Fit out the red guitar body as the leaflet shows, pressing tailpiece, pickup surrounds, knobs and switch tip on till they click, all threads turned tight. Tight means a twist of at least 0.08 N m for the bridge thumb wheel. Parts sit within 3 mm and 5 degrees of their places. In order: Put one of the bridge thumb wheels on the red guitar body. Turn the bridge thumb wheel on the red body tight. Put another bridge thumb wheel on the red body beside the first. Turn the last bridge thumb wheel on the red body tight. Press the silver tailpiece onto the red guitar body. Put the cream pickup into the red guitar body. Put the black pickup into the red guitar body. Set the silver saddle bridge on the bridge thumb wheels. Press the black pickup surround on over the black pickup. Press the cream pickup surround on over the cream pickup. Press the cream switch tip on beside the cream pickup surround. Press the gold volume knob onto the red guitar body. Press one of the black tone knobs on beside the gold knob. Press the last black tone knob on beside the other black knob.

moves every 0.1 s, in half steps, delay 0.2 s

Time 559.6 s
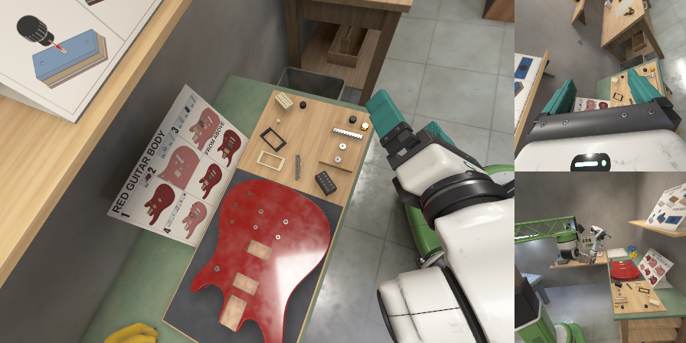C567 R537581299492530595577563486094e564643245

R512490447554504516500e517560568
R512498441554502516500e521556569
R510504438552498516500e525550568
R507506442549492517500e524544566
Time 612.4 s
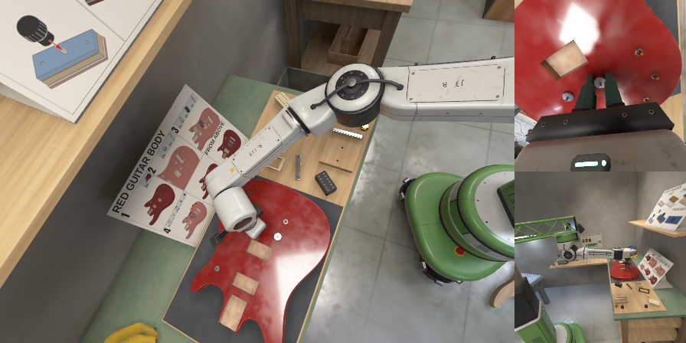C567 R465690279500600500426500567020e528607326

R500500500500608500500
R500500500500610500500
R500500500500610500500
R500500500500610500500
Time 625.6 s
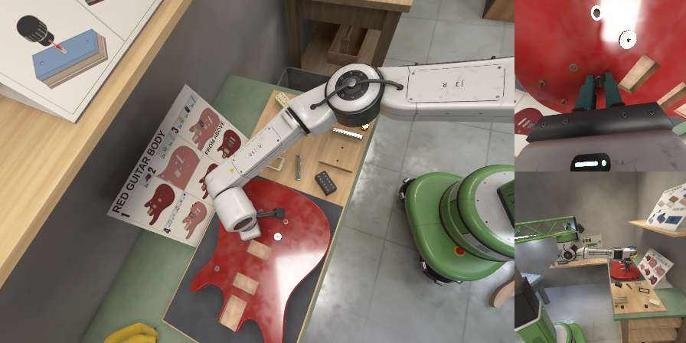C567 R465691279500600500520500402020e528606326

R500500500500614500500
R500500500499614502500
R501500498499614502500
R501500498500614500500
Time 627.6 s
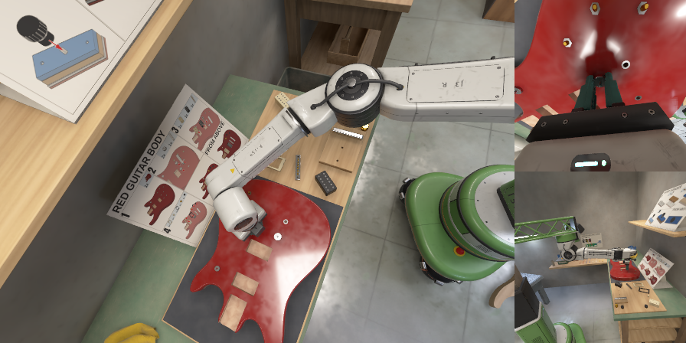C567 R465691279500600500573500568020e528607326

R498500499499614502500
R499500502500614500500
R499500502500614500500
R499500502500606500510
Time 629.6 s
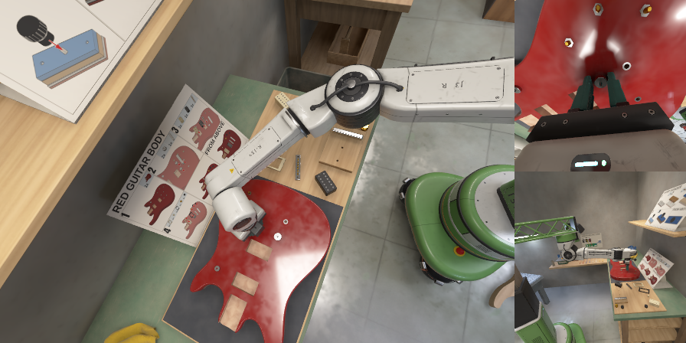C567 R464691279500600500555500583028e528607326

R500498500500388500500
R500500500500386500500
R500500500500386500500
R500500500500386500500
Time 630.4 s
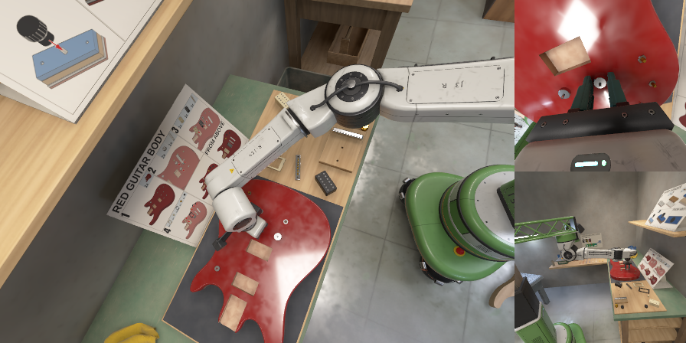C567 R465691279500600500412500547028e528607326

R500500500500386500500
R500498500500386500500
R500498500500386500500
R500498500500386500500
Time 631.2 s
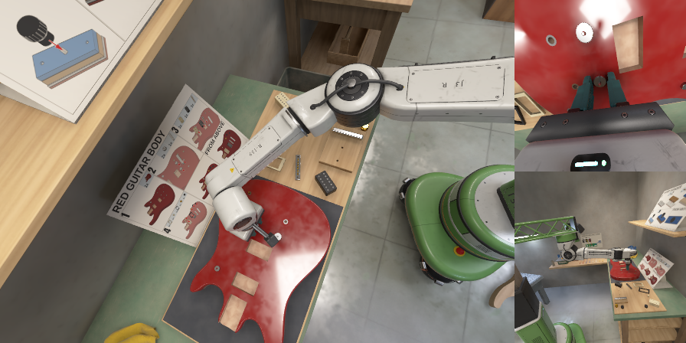C567 R464691279500600500462500408028e528607326

R500498500500432500500
hold
R500500500
R501500498500500500485
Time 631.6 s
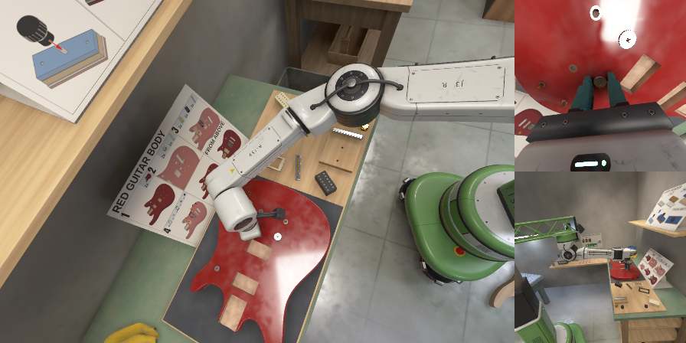C567 R465691279500600500531500405028e528607326

hold
hold
hold
hold
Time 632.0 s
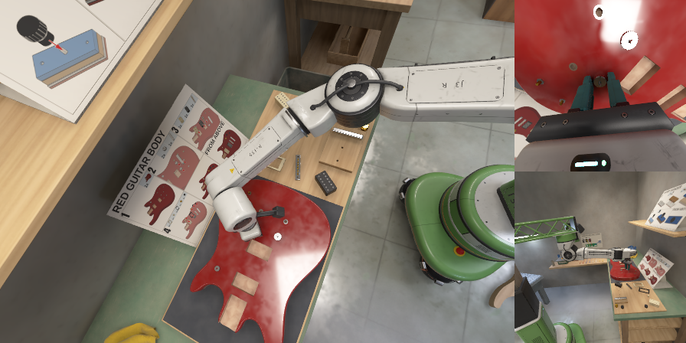C567 R464691279500600500533500405028e528607326

hold
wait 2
R502500501500546500504
R502500501500592500500
R502500501500612500500
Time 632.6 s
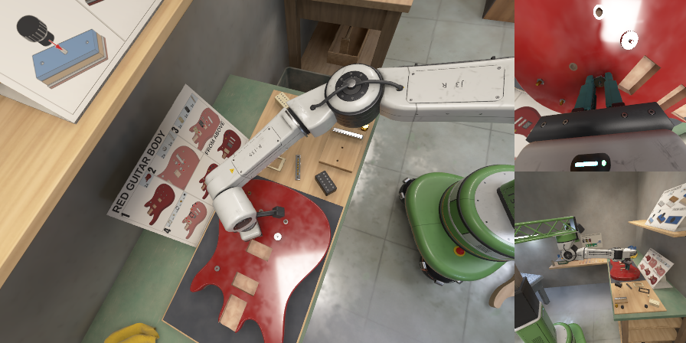C567 R464691279500600500532500405020e528607326

R500500500500614500500
R500500500500614500500
R501500498498614499500
R501500498498614499500
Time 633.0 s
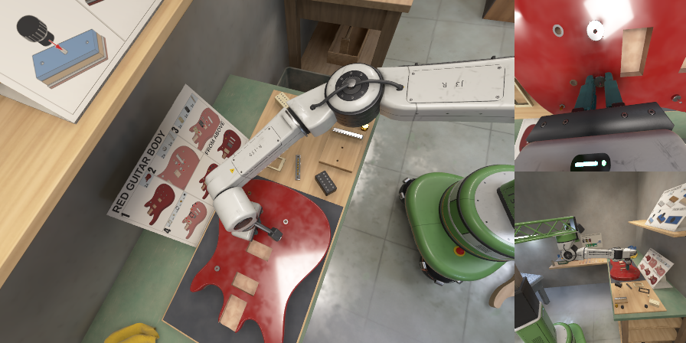C567 R464691279500600500460500408020e528606326

R501500498500614500500e501508498
R501500498500614500500
R501500498499614502500
R499500498499614502500
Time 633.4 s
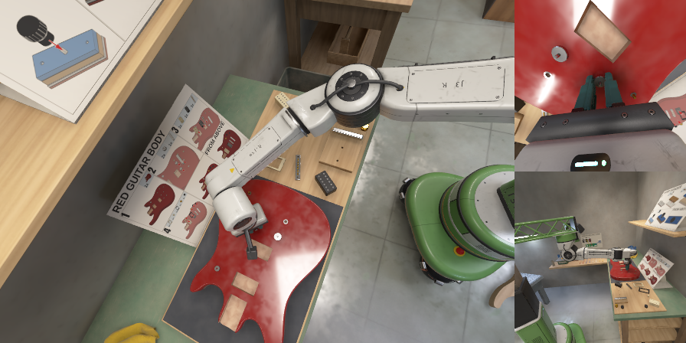C567 R465691280500600501405500468020e528607326

R499500498499614502500
R499500498498614501500
R499500498498614501500
R498500499499614502500
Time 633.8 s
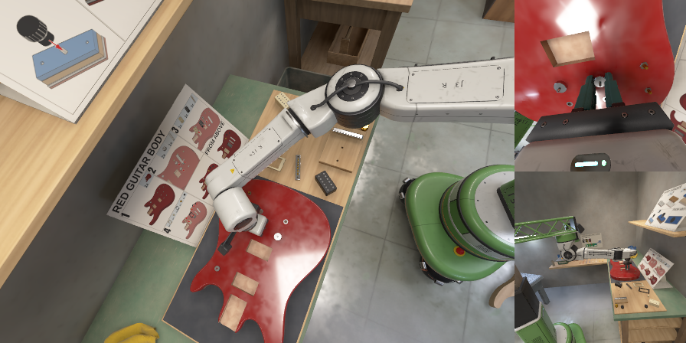C567 R465691280500600501413500549020e528607326

R498500499500614500500
R498500499500614500500
R498500499499614502500
R498500499499614502500
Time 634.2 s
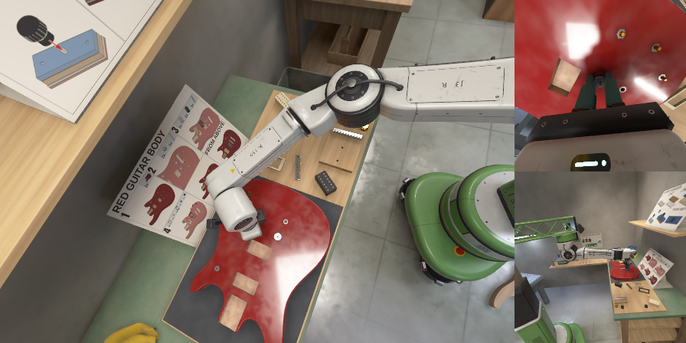C567 R465691279500600500478500598020e528607326

R498500499500614500500
R498500499500614500500
R498500501499614502500
R498500501500614500500
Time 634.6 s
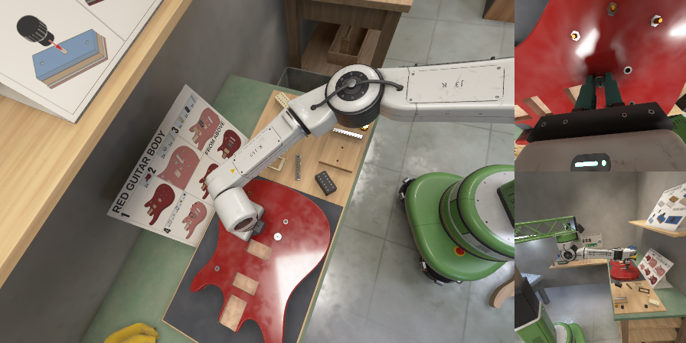C567 R465691279500600500558500582020e528607326

R498500501500614500500
R498500501500614500500
R499500502500614500500
R499500502500614500500
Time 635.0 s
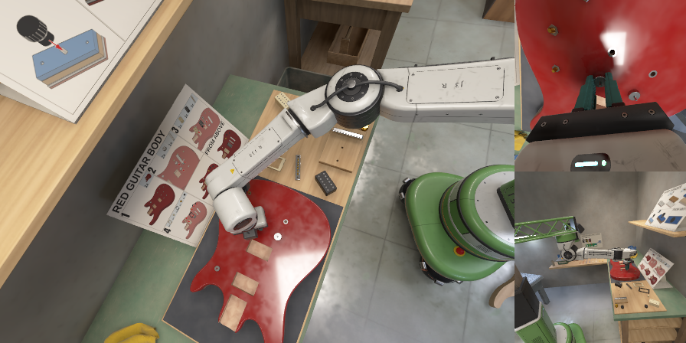C567 R465691279500600500599500512020e528607326

R499500502500606500510
R499500502500568500508
hold
R500500500500504500500
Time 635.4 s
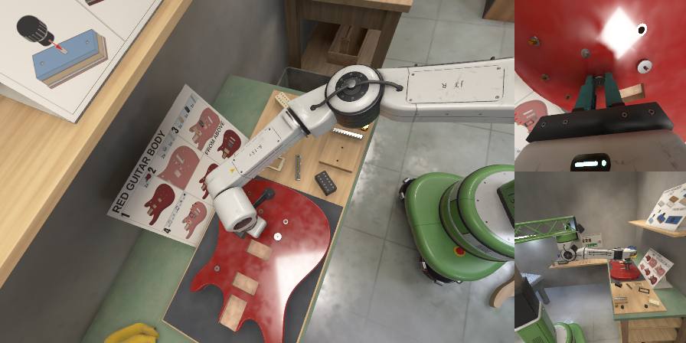C567 R465691279500600500577500436020e528607326

hold
hold
R500498500500492500500
R500498500500454500500
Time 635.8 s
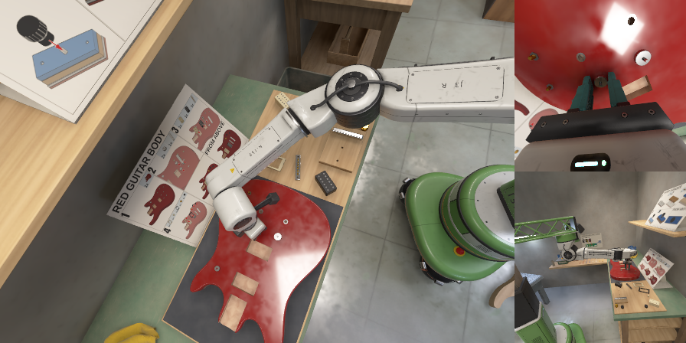C567 R464691279500600500569500428028e528607326

R500500500500412500500
R502500501502390501500
R502500501502386501500
R500498500500386500500
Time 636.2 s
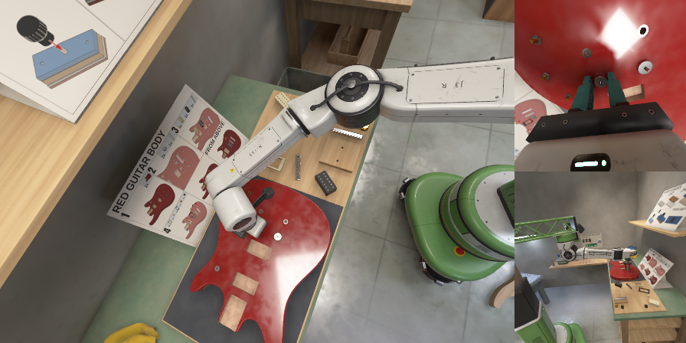C567 R464691279500600500589500454028e528607326

R500498500500386500500
R500500500500386500500
R500500500500386500500
R500500500500386500500
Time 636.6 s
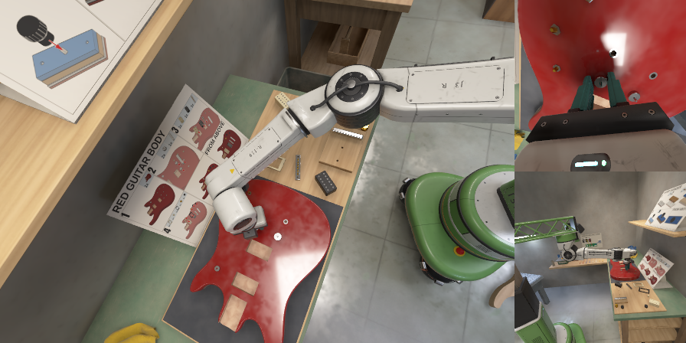C567 R465691279500600500594500535028e528607326

R500498500500386500500
R502498501500386500500
R502500501500386500500
R500500500500386500500
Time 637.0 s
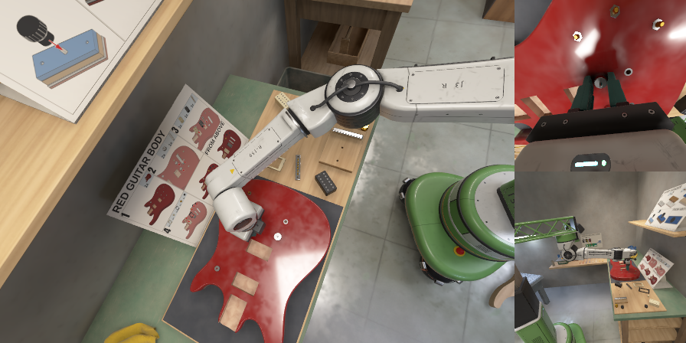C567 R464691279500600500537500593028e528607326

R500500500500388500500
R500498500500388500500
R500498500500386500500
R500500500500386500500
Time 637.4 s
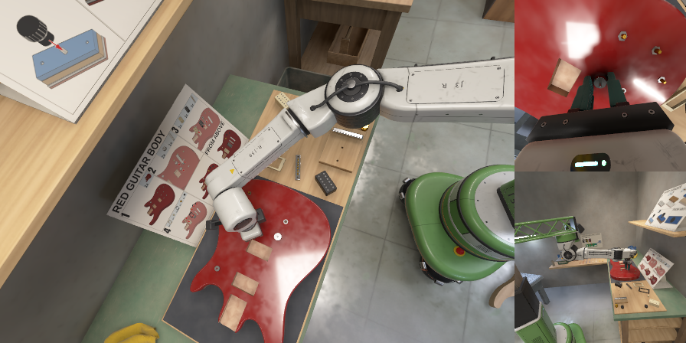C567 R465691279500600500456500590028e528607326

R500500500500386500500
R500500500500386500500
R500498500500386500500
R502498501500386500500
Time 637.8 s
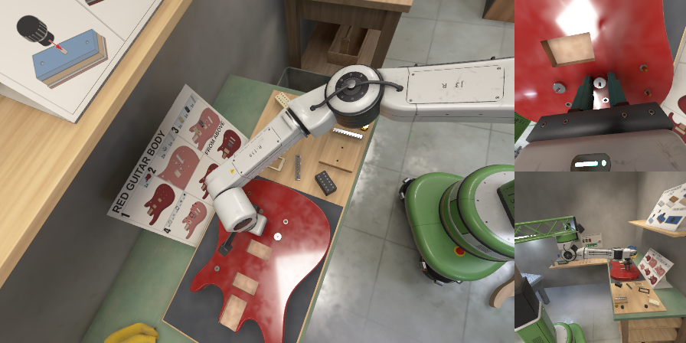C567 R464691279500600500404500528028e528607326

R502498501500386500500
R500500500500386500500
R500500500500386500500
R500500500500386500500
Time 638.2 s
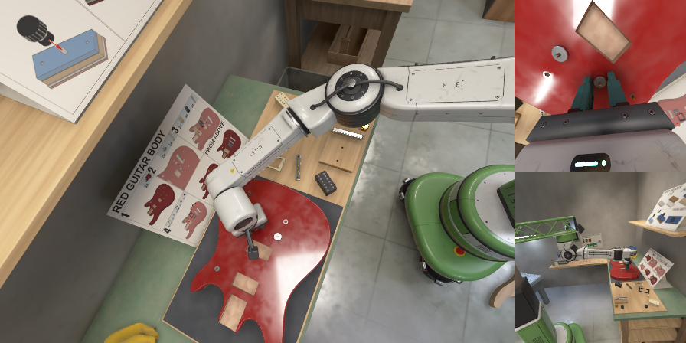C567 R465691279500600500415500447028e528607326

R500498500500386500500
R500498500500386500500
R500500500502394501500
R500500500502434501500
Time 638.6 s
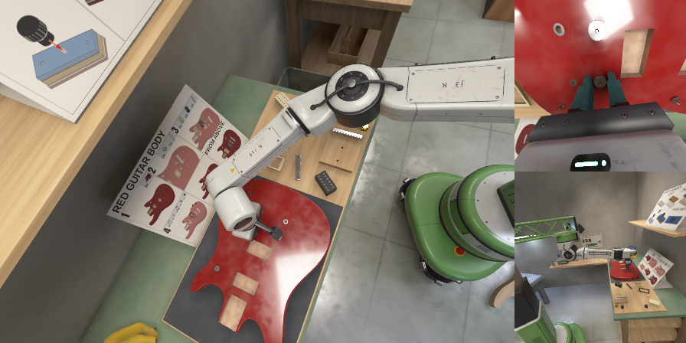C567 R464691279500600500482500402028e528607326

R501500498500476500500
hold
R502498501500500500486
hold
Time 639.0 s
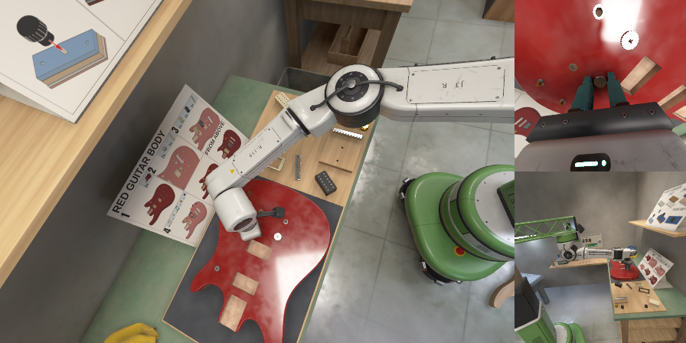C567 R464691279500600500532500405028e528607326

hold
R500500500
hold
hold
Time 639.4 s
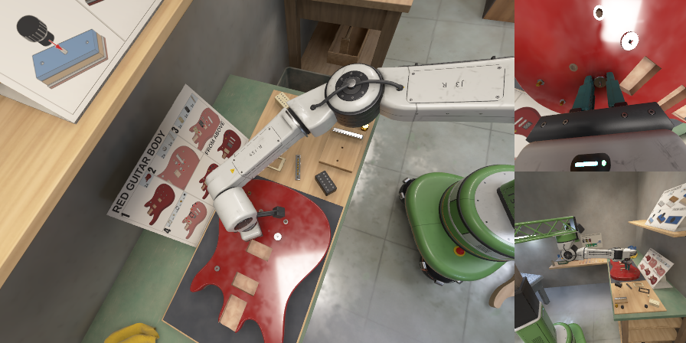C567 R465691279500600500532500405022e528607326

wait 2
R500500500500544500500
R500500500500588500500
R500500500500608500500
R500500500500610500500
